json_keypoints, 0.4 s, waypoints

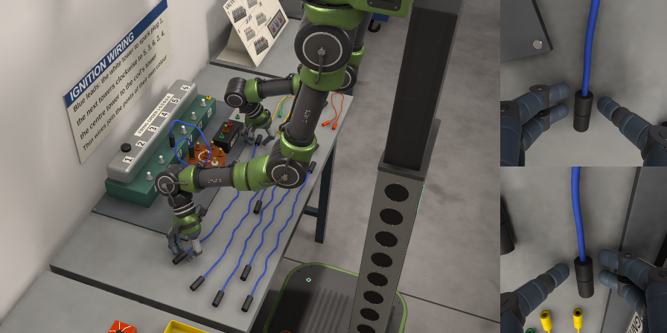R 395 -206 10, 7 -17 -98, 99 14 5, 28, tips 0 -23 145, 12 22 146, -12 22 146. L 414 333 10, 10 16 -98, -94 32 -5, 27, tips 0 22 145, 12 -22 146, -12 -22 147. Base. Camera -192 1327 1420, 27 -68 -68, -93 -37 0
{"right": {"points": [386.6, -186.2, 128.1, 371.6, -209.7, 9.0, 418.8, -203.0, 11.3], "thumb": [0.0, -22.8, 145.0], "index": [11.5, 22.2, 146.4], "middle": [-11.5, 21.7, 146.5]}, "left": {"points": [402.2, 314.2, 128.1, 392.3, 340.5, 9.1, 436.5, 325.3, 11.3], "thumb": [0.0, 22.1, 145.1], "index": [11.5, -21.8, 146.3], "middle": [-11.5, -21.9, 146.7]}, "base": [0.0, 0.0, 0.000]}

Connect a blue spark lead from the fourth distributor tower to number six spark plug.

{"right": {"points": [387.5, -186.1, 126.4, 376.4, -209.0, 7.5, 415.6, -203.4, 9.4], "thumb": [0.0, -18.4, 145.2], "index": [11.5, 18.0, 146.3], "middle": [-11.5, 16.7, 146.5]}, "left": {"points": [402.1, 314.2, 126.4, 395.3, 339.2, 7.5, 433.3, 326.2, 9.4], "thumb": [0.0, 19.3, 145.9], "index": [11.5, -17.6, 147.1], "middle": [-11.5, -16.9, 146.7]}, "base": [-0.1, -0.1, 0.000]}
